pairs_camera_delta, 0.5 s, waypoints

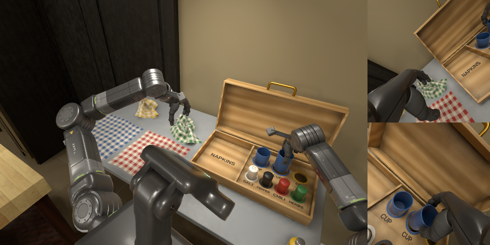R 403 134 825, 1 79 62, 41 -57 71, 49, tips 15 14 125, 24 78 125, 7 78 125, -10 43 56, -22 42 51. L -19 -20 855, 1 79 62, -62 49 -61, 72, tips 15 -3 124, 24 -90 125, 7 -90 125, -10 -41 66, -22 -40 59. Base. Camera 724, -1 -79 -62

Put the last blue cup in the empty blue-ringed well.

R: position x=-2 y=+5 z=+1 rotation rx=+0.0 ry=+0.4 rz=-0.6 grip=-15 thumb thumb_x=+1 thumb_y=+18 thumb_z=-3 index index_x=-1 index_y=-9 index_z=-1 middle middle_x=+0 middle_y=-8 middle_z=-2 ring ring_x=+0 ring_y=+0 ring_z=+0 little little_x=+0 little_y=+0 little_z=+0 | L: position x=+0 y=+0 z=+0 grip=-1 thumb thumb_x=+0 thumb_y=+0 thumb_z=+0 index index_x=+0 index_y=+0 index_z=+0 middle middle_x=+0 middle_y=+0 middle_z=+0 ring ring_x=+0 ring_y=+0 ring_z=+0 little little_x=+0 little_y=+0 little_z=+0
